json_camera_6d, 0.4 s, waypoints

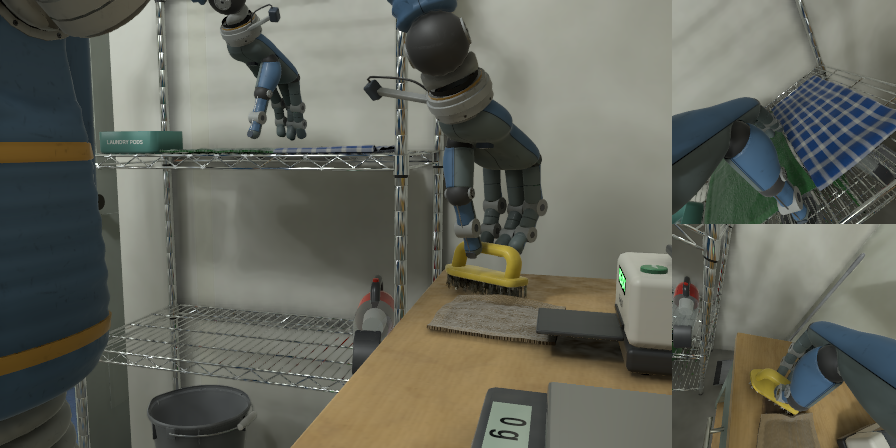R 224 25 968, 1 99 14, 76 -9 65, 18, tips 27 54 197, 37 100 200, 7 97 199, -22 94 194. L -136 -218 1462, 0 99 13, -46 12 -88, 154, tips 26 17 196, 37 -167 199, 7 -168 200, -22 -169 194. Camera 1145, -1 -99 -13
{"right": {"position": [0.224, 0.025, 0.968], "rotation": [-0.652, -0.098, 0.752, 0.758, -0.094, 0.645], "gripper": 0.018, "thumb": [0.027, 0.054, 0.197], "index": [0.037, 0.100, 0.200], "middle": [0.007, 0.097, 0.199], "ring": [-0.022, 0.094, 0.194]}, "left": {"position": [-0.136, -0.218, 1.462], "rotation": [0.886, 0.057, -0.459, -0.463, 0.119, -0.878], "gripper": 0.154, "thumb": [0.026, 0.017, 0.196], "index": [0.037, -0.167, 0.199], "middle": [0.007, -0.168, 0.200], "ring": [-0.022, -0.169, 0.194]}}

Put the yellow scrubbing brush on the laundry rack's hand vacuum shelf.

{"right": {"position": [0.160, -0.010, 1.014], "rotation": [-0.788, -0.071, 0.611, 0.615, -0.113, 0.780], "gripper": 0.004, "thumb": [0.029, 0.073, 0.191], "index": [0.037, 0.088, 0.196], "middle": [0.007, 0.089, 0.196], "ring": [-0.022, 0.095, 0.194]}, "left": {"position": [-0.137, -0.219, 1.461], "rotation": [0.887, 0.055, -0.459, -0.463, 0.121, -0.878], "gripper": 0.154, "thumb": [0.026, 0.017, 0.196], "index": [0.037, -0.167, 0.198], "middle": [0.007, -0.168, 0.200], "ring": [-0.022, -0.169, 0.194]}}
